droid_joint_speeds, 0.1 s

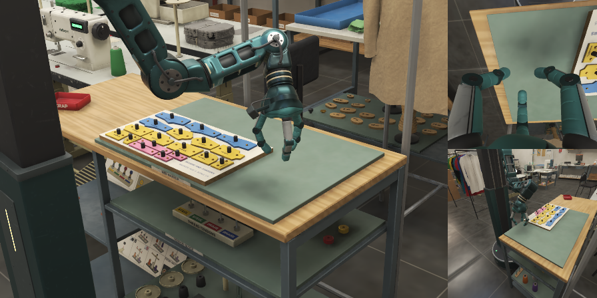R joints 18 17 86 -41 -108 -90, 422 -182 124, 0 1 -100, 49 87 1, 50, tips 0 -34 152, 29 17 152, -28 16 152. Torso joints 811. Base. Camera -479 -1097 725, 56 71 -42, 77 -64 -5

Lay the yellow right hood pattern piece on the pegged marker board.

[0.03, 0.05, -0.08, 0.00, 0.00, 0.03, 0.66, 0.000, 0.000, 0.000, 0.000, 0.000, 0.000, 0.000, 0.000, 0.000, 0.000, 0.000, 0.000, 0.00]
